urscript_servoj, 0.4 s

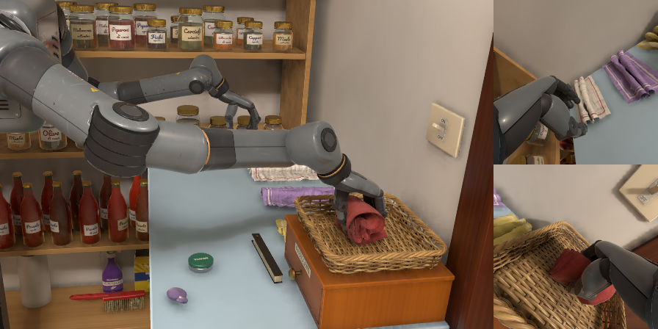R joints 51 53 -61 79 49 -42 37, 732 -248 145, 7 0 -100, 98 17 7, 22, tips 17 28 124, 25 66 125, 6 66 125, -14 61 121. L joints 8 39 -9 107 22 -68 30, 596 354 151, 8 0 -100, -99 -13 -8, 42, tips 16 -17 123, 26 -75 125, 6 -76 125, -15 -76 121. Torso joints 689. Base. Camera 342 -1144 630, 17 92 -36, 99 -16 4
servoj([0.8975, 0.9182, -1.0603, 1.3784, 0.8513, -0.7415, 0.6540]) # right
rq_move(197) # right
set_thumb([0.017, 0.028, 0.124]) # right
set_index([0.025, 0.066, 0.125]) # right
set_middle([0.006, 0.066, 0.125]) # right
set_ring([-0.014, 0.061, 0.121]) # right
servoj([0.1343, 0.6823, -0.1560, 1.8707, 0.3884, -1.1783, 0.5164]) # left
rq_move(144) # left
set_thumb([0.016, -0.017, 0.123]) # left
set_index([0.026, -0.075, 0.125]) # left
set_middle([0.006, -0.076, 0.125]) # left
set_ring([-0.015, -0.076, 0.121]) # left
set_torso([0.689])
set_base([0.000, 0.000, 0.0000])

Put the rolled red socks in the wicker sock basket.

servoj([0.9121, 0.9090, -1.0650, 1.3575, 0.8979, -0.7625, 0.6225]) # right
rq_move(189) # right
set_thumb([0.017, 0.024, 0.124]) # right
set_index([0.025, 0.069, 0.125]) # right
set_middle([0.006, 0.069, 0.125]) # right
set_ring([-0.014, 0.068, 0.121]) # right
set_thumb([0.017, -0.018, 0.124]) # left
set_middle([0.006, -0.075, 0.125]) # left
